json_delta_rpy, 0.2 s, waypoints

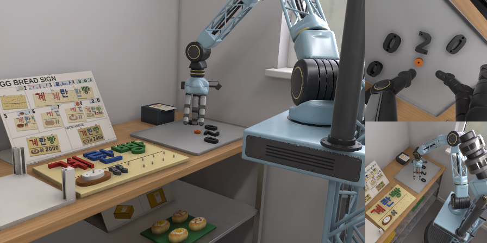R 632 -251 78, 0 0 -100, -50 87 0, 47, tips 0 -36 176, 30 124 157, 0 34 179, -30 125 157. Camera -266 1140 490, 55 -80 -25, -82 -58 3

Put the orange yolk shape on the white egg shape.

{"arm": {"position": {"x": 2.3, "y": -23.3, "z": -12.2}, "rotation": {"roll": 0.0, "pitch": 0.0, "yaw": -1.5}, "thumb": {"thumb_x": 0.0, "thumb_y": 0.3, "thumb_z": 0.0}, "index": {"index_x": 0.0, "index_y": 0.3, "index_z": -0.3}, "middle": {"middle_x": 0.0, "middle_y": 0.1, "middle_z": -0.1}, "ring": {"ring_x": 0.0, "ring_y": -0.7, "ring_z": 0.6}}}
